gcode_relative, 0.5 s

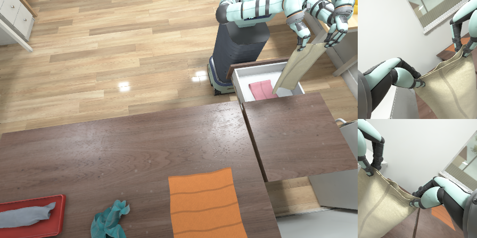R 652 -60 1153, 33 25 -91, 94 0 34, 0, tips 12 31 106, 22 39 104, 4 42 106. L 653 63 1152, 33 -26 -91, -94 1 -35, 0, tips 12 -32 106, 16 -45 106, 3 -42 107. Base. Camera 1173 -671 1756, -39 2 -92, 14 99 -4

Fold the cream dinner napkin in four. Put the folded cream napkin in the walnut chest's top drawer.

T1 G91 G1 X0.3 Y-1.5 Z-0.2 A0.1 B0.2 C0.0 S0.0
T2 G91 G1 X0.3 Y-1.5 Z-0.1 A0.1 B0.2 C0.0 S0.0
M100 (base) 0.4 -0.5 0.0
